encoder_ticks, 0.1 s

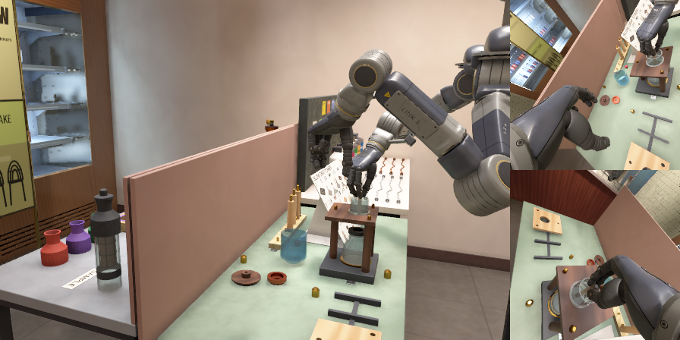R joints 29 56 -97 110 35 -61 34, 384 56 245, 3 4 -100, 61 79 5, 4, tips 15 37 124, 23 55 125, 6 56 126, -10 42 58, -21 41 53. L joints 77 55 -47 100 78 -101 -34, 419 369 382, 0 -1 -100, -77 64 0, 74, tips 15 -2 124, 23 -91 125, 6 -91 125, -10 -41 66, -21 -39 59. Torso joints 670. Base. Camera 263 1254 559, 35 -91 -21, -93 -36 1
2380,2686,947,3302,2445,1354,2432,4,15,37,124,23,55,125,6,56,126,-10,42,58,-21,41,53,2930,2672,1511,3184,2939,896,1662,74,15,-2,124,23,-91,125,6,-91,125,-10,-41,66,-21,-39,59,670,0,0,2048

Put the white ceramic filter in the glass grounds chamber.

2378,2688,949,3300,2448,1353,2431,2,15,37,125,24,55,125,6,55,126,-10,42,59,-21,41,53,2924,2659,1501,3183,2923,909,1657,81,15,2,124,23,-95,125,6,-95,125,-10,-41,65,-21,-39,59,669,0,0,2048
